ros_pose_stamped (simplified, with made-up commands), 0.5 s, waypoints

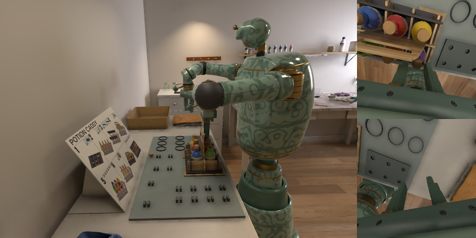R 398 -211 183, -1 0 -100, 57 -82 -1, 42. L 331 60 137, 0 0 -100, -1 -100 0, 32. Base. Camera 470 970 496, -1 -95 -30, -100 1 -3
right_pose: {position: {x: 0.3984, y: -0.2112, z: 0.1832}, orientation: {x: -0.955, y: -0.298, z: 0.003, w: 0.002}}
right_gripper: {position: 0.0416}
left_pose: {position: {x: 0.3314, y: 0.0598, z: 0.1374}, orientation: {x: 1.000, y: -0.005, z: 0.000, w: 0.001}}
left_gripper: {position: 0.0315}
base: {forward: 0.0000, left: 0.0000, turn_left: 0.000}

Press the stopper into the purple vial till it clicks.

right_pose: {position: {x: 0.3984, y: -0.2110, z: 0.1830}, orientation: {x: -0.955, y: -0.298, z: 0.003, w: 0.002}}
left_pose: {position: {x: 0.3315, y: 0.0592, z: 0.1473}, orientation: {x: 1.000, y: -0.007, z: 0.000, w: 0.001}}
base: {forward: 0.0002, left: -0.0001, turn_left: 0.000}
